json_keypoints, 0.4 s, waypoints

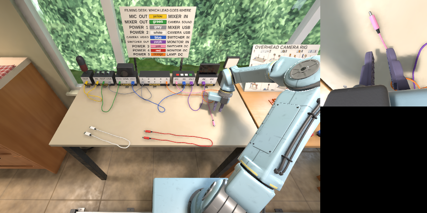R 516 -142 877, -28 8 -96, 30 95 -1, 20. Base. Head 0 49. Camera 18 185 1469, 66 0 -75, 0 -100 0
{"arm": {"points": [550.0, -151.4, 991.5, 510.2, -160.9, 876.9, 522.4, -122.5, 876.5]}, "base": [0.0, 0.0, 0.000], "head": [0.001, 0.852]}

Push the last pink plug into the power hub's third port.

{"arm": {"points": [524.1, -133.6, 960.2, 482.1, -151.0, 847.3, 485.3, -110.8, 847.1]}, "base": [0.1, 0.1, 0.000], "head": [-0.001, 0.851]}
